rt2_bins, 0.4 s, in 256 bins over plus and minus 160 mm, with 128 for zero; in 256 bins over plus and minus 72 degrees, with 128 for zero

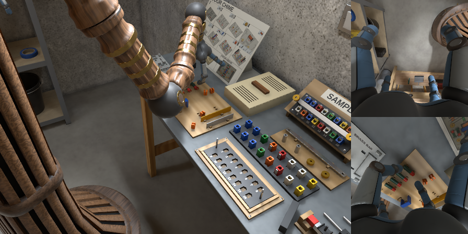R 634 -230 64, 3 -1 -100, -44 -90 0, 54, tips 0 -38 179, 146 0 158, 0 35 179, -143 0 160. L 293 654 277, 0 0 -100, 39 -92 0, 195, tips 0 110 179, 110 0 179, 0 -110 179, -110 0 179. Base. Camera -300 -780 788, 61 43 -66, 57 -82 0

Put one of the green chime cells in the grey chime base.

0 128 128 122 128 128 128 186 128 129 127 128 128 128 128 128 128 127 128 127 128 128 128 128 128 128 0 128 128 128 128 128 128 128 128 128 128 128 128 128 128 128
